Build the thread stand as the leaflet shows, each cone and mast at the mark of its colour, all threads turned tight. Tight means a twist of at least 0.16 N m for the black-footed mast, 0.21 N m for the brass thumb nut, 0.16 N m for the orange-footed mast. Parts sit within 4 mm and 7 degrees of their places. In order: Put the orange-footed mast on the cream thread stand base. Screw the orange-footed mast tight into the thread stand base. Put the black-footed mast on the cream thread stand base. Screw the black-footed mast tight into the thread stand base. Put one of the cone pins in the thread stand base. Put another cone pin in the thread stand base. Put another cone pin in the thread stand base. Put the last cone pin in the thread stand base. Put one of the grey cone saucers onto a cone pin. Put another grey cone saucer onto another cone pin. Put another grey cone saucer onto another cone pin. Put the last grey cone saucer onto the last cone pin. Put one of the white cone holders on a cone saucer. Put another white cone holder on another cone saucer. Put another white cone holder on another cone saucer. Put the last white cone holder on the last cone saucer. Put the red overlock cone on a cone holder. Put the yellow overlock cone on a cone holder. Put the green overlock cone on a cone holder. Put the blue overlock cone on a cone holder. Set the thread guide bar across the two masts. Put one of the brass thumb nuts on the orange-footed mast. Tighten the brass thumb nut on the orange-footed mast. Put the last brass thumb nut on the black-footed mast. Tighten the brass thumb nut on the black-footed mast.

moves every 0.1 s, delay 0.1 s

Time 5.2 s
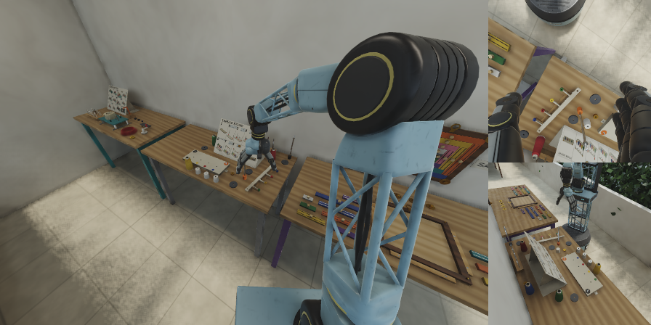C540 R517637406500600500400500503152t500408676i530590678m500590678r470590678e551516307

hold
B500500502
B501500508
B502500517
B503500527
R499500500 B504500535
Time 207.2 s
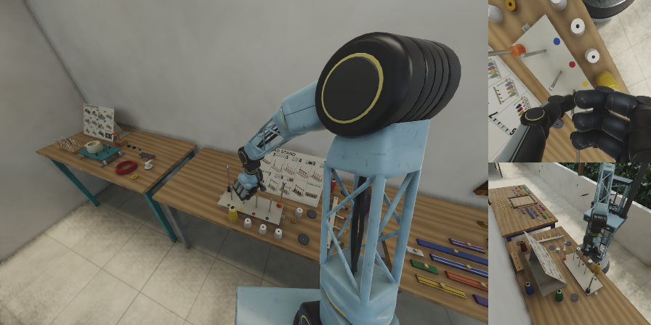C540 R513666387502599512415508448000t500500676i530514633m500515632r470514632e547515305

R554507477504495499500
R555507483504495498500
R556507488504495498500
R553506493504496499500
R549506497504496499500
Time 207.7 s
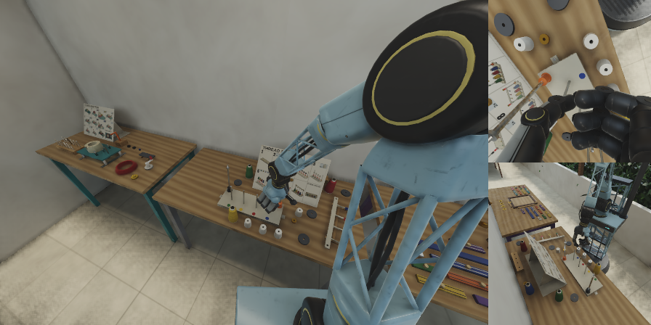C540 R543670376503598521421515441000t500500676i530514633m500515632r470514632e556510293

R545506500504496499500
R541505504504497499500
R538504505503497499500
R536504506503497499500
R536504507503497499500
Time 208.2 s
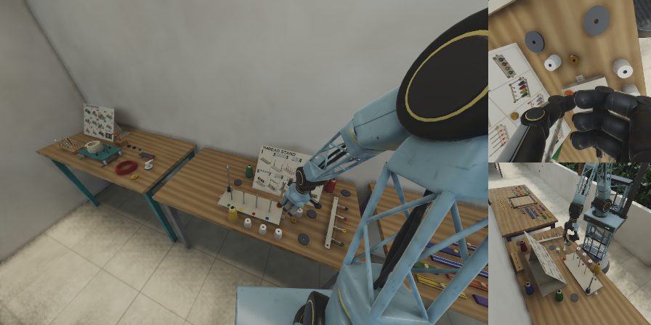C540 R566673377501596527425519436000t500500676i530514633m500515632r470514632e566511292

R535504508503497499500e520504505
R534505509503497500500e523506505
R536509509504496500500e531508507
R538515508504495500500e538512509
R537522508505495499500e543516513
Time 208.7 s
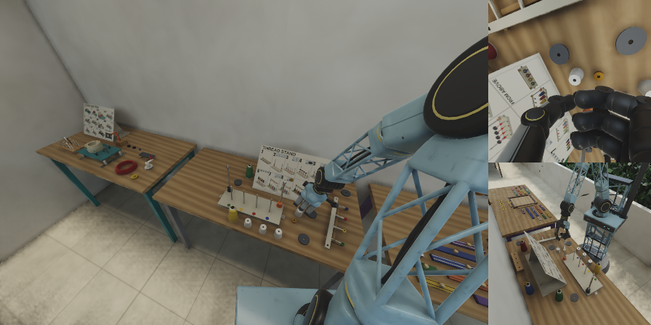C540 R585676382500594533430523433000t500500676i530514633m500515632r470514632e580514295

R534533508505495499500
R527541506505494500500
R517542503505495500500
R508534501504497500500
R501522500503498500500
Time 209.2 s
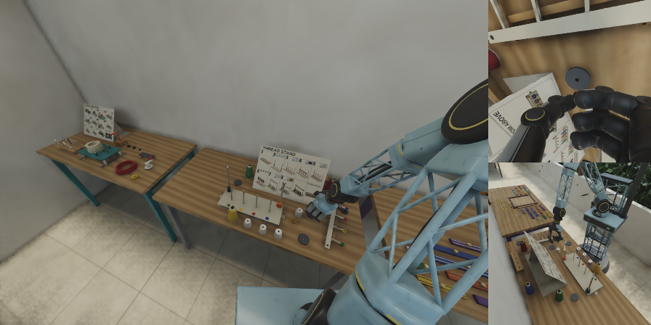C540 R601694385496591540437529428000t500500676i530514633m500515632r470514632e603526306

R500513500
R500505499
hold
hold
R500504500
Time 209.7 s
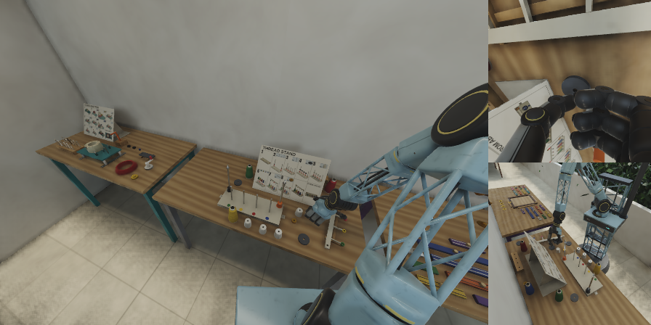C540 R602700386495590543438531428000t500500676i530514633m500515632r470514632e607531311

R500508500
R500510500
R499510500
R500510501
R500509500
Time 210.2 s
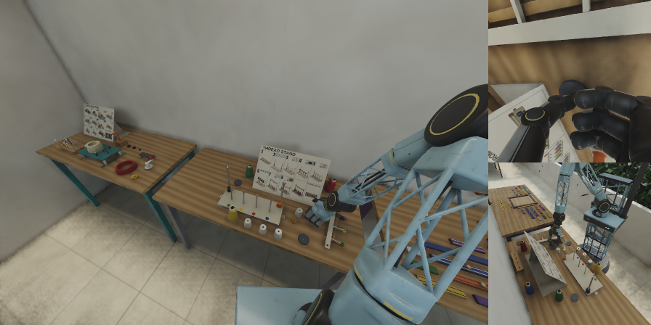C540 R602704386495590542438531428000t500500676i530514633m500515632r470514632e608533315

R498506494
R496506489
R495506485t500500501
R495506482
R496506484t500504500
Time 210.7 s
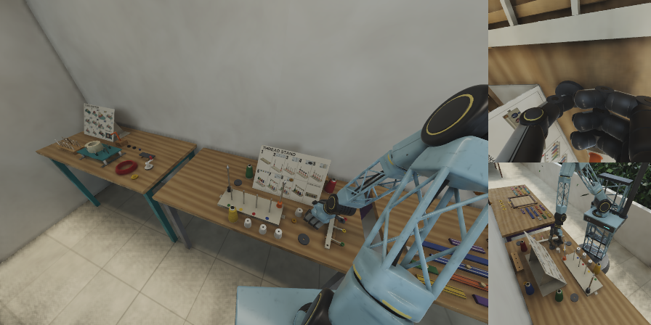C540 R601705383496590544438532428000t500496677i530514633m500515632r470514632e608533315

R496505487t500505499
R497501492t500507498
R498495496t500509497
R497488496496502500500
R494482492492504499500t500502499
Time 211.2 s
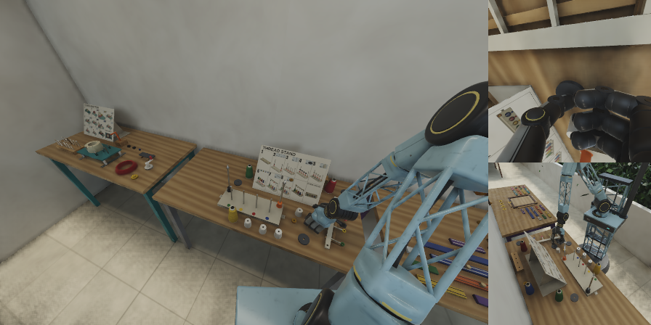C540 R599704377496590543438531428000t500500677i530514633m500515632r470514632e606531313

R490484488488507499500t500499500
R488488486486509500500t500498500
R487490485484510501500
R485490483482511501500e468491502
R484490482481511501500
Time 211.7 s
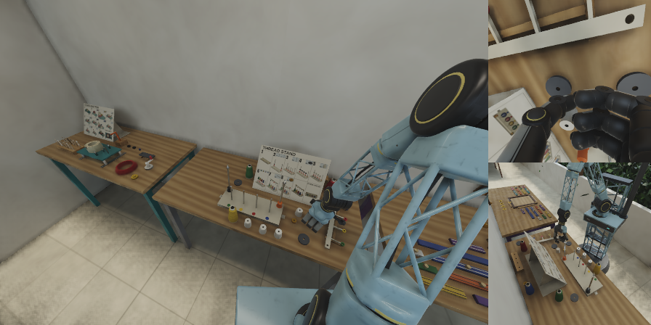C540 R594697371500597524429517432000t500501676i530514633m500515632r470514632e589523310

R489492486484508501500
R493494490489505501500
R497498495494503500500
hold
hold
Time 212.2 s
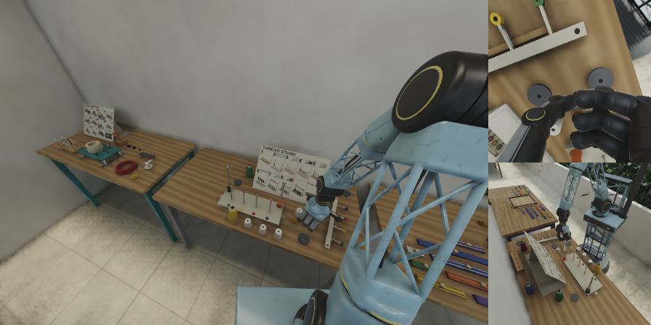C540 R589693364500600501420501440000t500500676i530514633m500515632r470514632e581521311

hold
Rt500499501i500501501m500500501r500501501
Rt500486505i500508516m500504513r500508516
Rt500462510i500540539m500524537r500540540
Rt500435507i500582536m500555544r500582536
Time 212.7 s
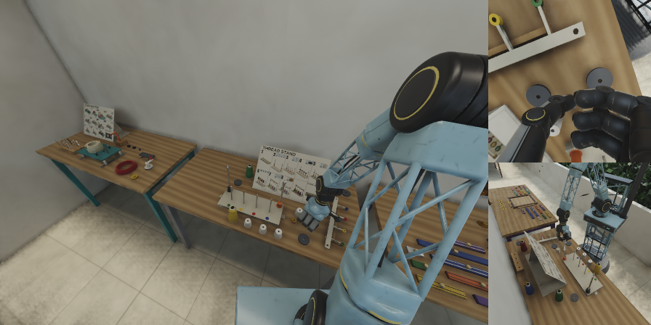C540 R589694364500600500420501440000t500498677i530516637m500516636r470516637e581521311

Rt500428498i500594509m500566529r500594509
Rt500444493i500570486m500547510r500570486
Rt500466492i500534483r500534483
Rt500480493i500512491m500509498r500512491
Rm500505499
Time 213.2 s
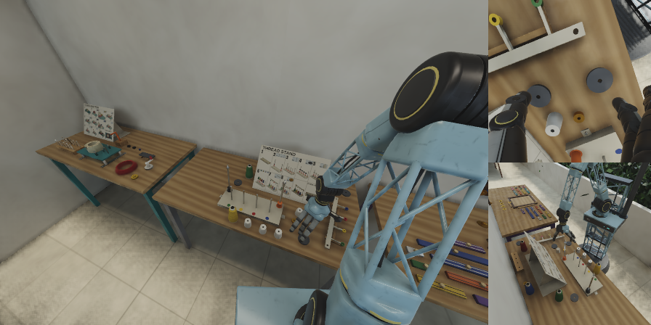C540 R589694364500600500420501440145t500417680i530621660m500585679r470621660e581521311

R499500499t500496497i500501499m500501499
R494502492500503500500t500503499m500495500
R488505483500507500500t500507500m500491500
R481508474500511500500t500509500m500490500
R478509471500513500500t500510499m500490499
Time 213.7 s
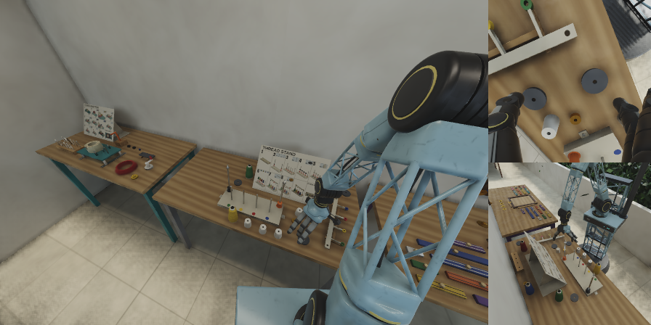C540 R586695359500600500416501446144t500414676i530622659m500582679r470624657e577520311

R482507476500510501500t500509499m500490499
R489504484500506501500t500508499m500490499
R495502493t500507500m500490500
R498501498499501500500t500507500m500489500
Rt500507500m500489500
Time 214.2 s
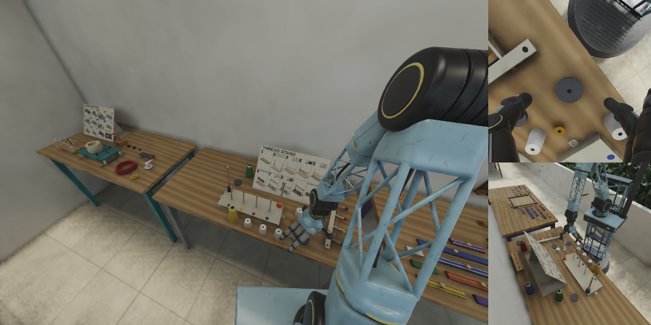C540 R579698350500600501410500457118t500426676i530622659m500567678r470624657e574519311

Rt500508500m500488500
Rt500508500m500488501
Rt500509500m500488499
Rt500509500m500489493
Rt500509500m500495498
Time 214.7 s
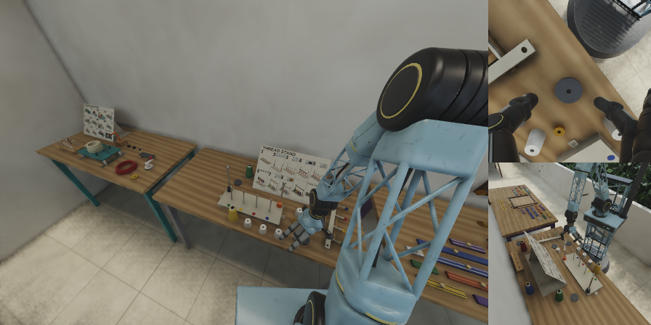C540 R579698349500600500409500458090t500436676i530622659m500550678r470624657e574519311

Rt500509500m500496495
Rt500509500
Rt500509497
Rt500510493m500500499
Rt500504500i500501499m500494498r500499501
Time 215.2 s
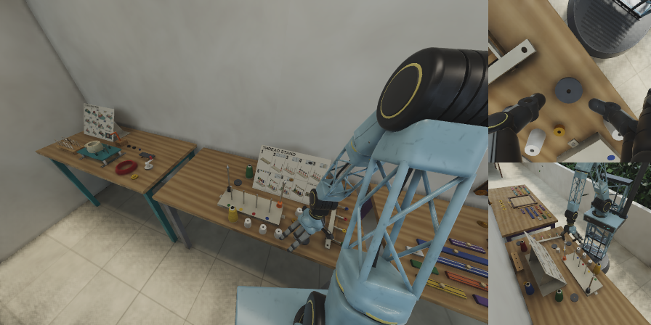C540 R579698349500600500409500458067t500451675i530622659m500541671r470624657e574519311

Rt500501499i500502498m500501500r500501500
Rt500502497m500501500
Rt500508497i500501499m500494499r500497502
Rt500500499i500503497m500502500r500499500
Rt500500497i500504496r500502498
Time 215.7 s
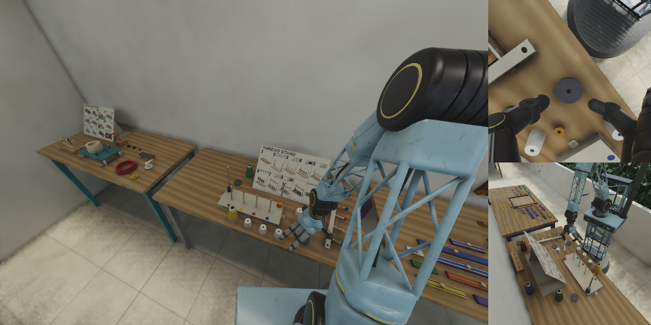C540 R579698349500600500409500458059t500457671i530621660m500539670r470623658e574519311

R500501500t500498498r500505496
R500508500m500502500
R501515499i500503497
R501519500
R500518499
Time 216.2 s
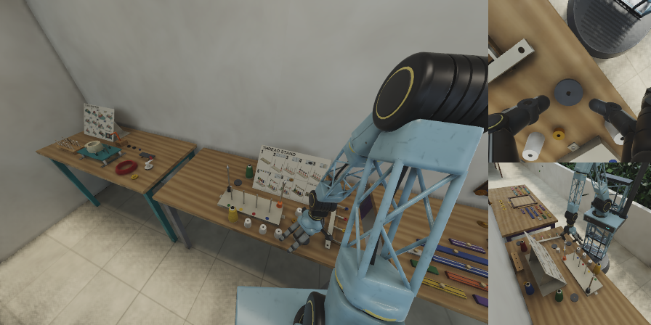C540 R579701349500600500409500458062t500456669i530621660m500542670r470624658e575521315

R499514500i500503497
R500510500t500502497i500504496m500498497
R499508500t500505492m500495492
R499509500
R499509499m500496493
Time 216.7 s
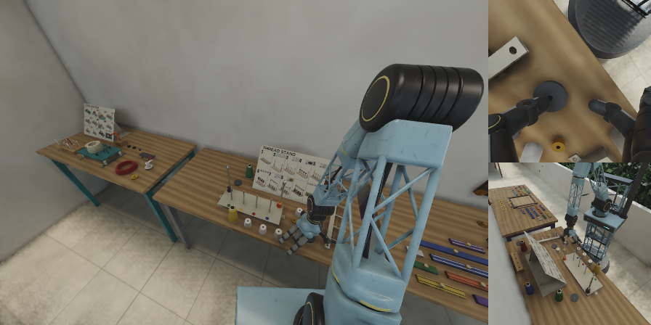C540 R579707350501600501409501458058t500458665i530620661m500539667r470625657e574525322

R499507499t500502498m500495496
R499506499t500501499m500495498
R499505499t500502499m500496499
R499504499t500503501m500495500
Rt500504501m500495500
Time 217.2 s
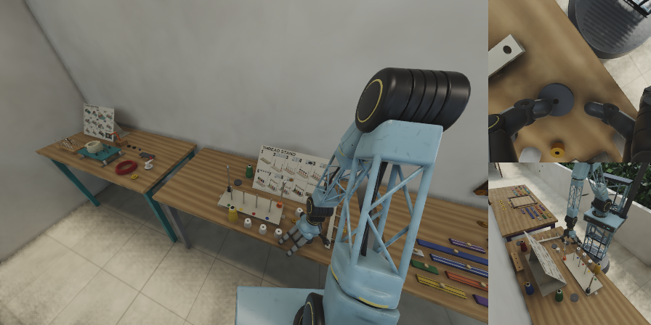C540 R579710349501600500409501458046t500463657i530620662m500532660r470625657e575527325

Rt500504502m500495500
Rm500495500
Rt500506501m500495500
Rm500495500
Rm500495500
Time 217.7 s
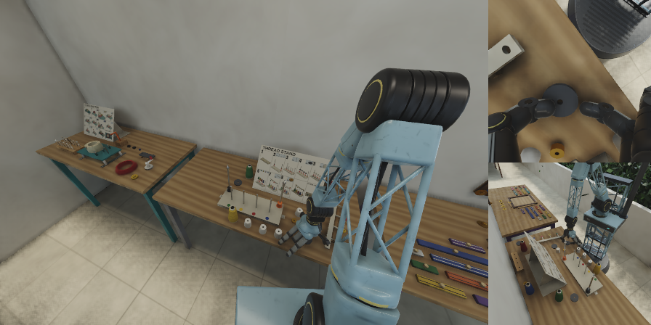C540 R579710349501600500409501458034t500468657i530619662m500524660r470625657e575527325

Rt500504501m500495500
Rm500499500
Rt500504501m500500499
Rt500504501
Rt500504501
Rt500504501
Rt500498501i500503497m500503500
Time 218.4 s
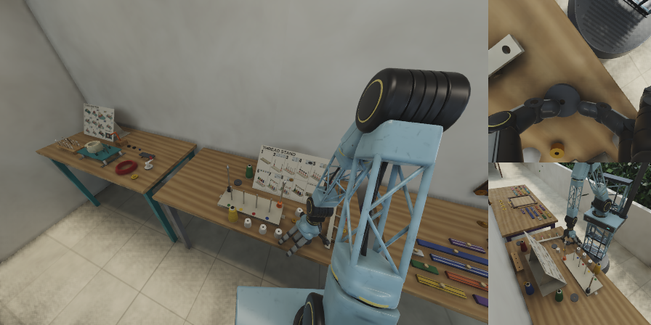C540 R579710349500600500409501458023t500476657i530619662m500522660r470625657e575527325

R500497499t500493501m500507500
R500490500t500486503i500503497m500510500
R503484500t500486502i500503497m500511501
R505482501t500488506i500503497m500511506
R506486501t500491509m500511510
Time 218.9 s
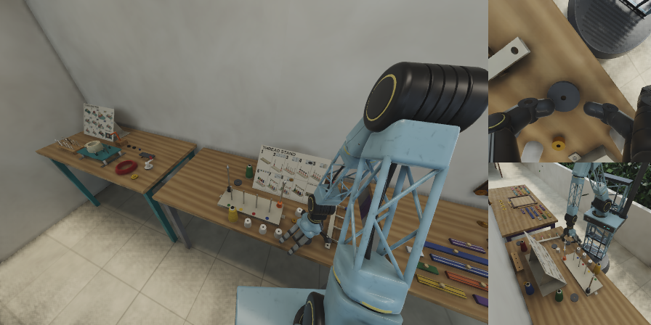C540 R580705349500600500409500458045t500464659i530617664m500533661r470625657e576524320

R506491501i500505496m500507509
R504496501i500506495
Rt500497503i500505496
Ri500505496
Rt500500499i500505496
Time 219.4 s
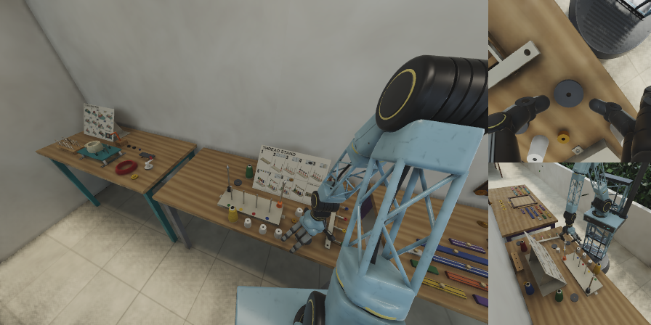C540 R582702350500600500409500458064t500455670i530620661m500542671r470625657e577522315

Ri500505496
Rt500502499
hold
R500505500i500502498
R500510499
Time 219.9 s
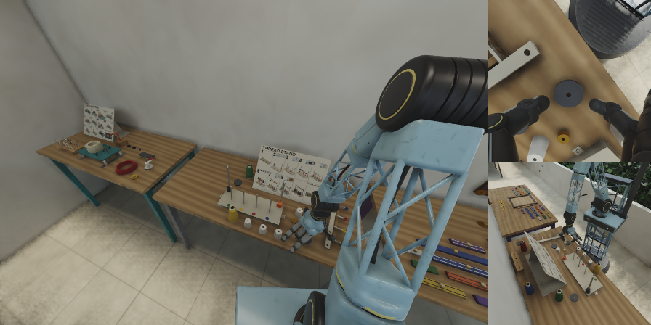C540 R582702350500600500409500458062t500456669i530623659m500542671r470625657e577522315

R500512500
R500511500
R500509500
R500507500t500501498i500502498m500499498
R500505500t500505492m500495492
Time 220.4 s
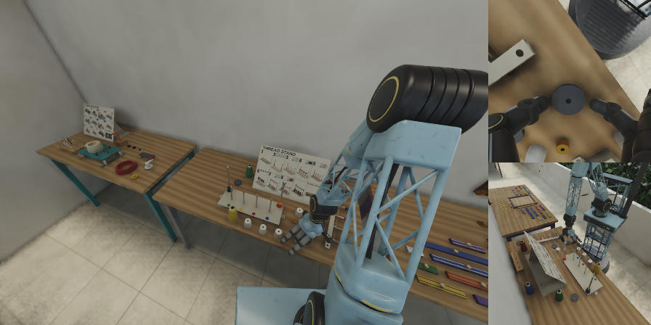C540 R582708350500600500409500458062t500456669i530623659m500542671r470625657e578526321

R500504500
R500504500m500496492
R500504500t500501497m500496496
R500504500t500501498m500495497
R500503500t500501498m500495499
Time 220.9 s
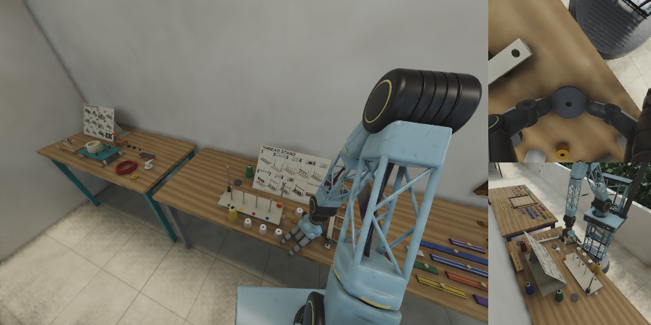C540 R582710350500600500409500458049t500462660i530622659m500534661r470625657e578527324

Rt500502499m500496500
Rt500500503i500502498m500497499
Rt500501504i500500499m500495498r500498502
Rt500503501i500499501m500494498r500497503
Rt500503499i500499500r500496503
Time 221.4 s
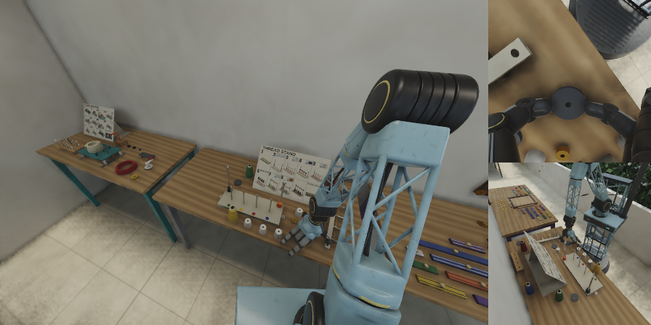C540 R582710350500600500409500458045t500463660i530620661m500531660r470624658e578528324

Ri500501499r500497503
Rr500498502
Rt500503499i500496503r500496503
Rr500498501
R500498500
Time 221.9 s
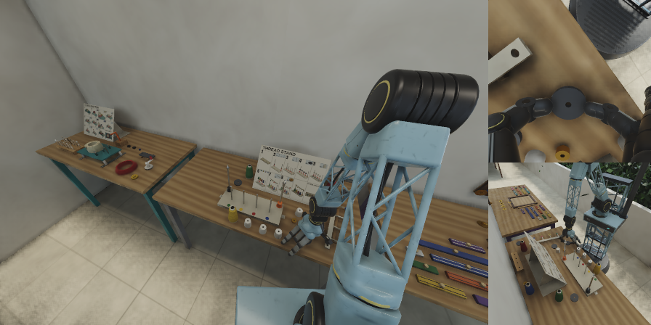C540 R582710350500600500409500458045t500463660i530618663m500531660r470617664e578528324

R500495500i500497502r500503497
R500490499500501500500t500503499i500496503r500504497
R499486500500503500500t500504498i500492505m500495499r500502499
R498473501500511500500i500492505r500499501
R497460503500519500500i500492505r500497502e482475460
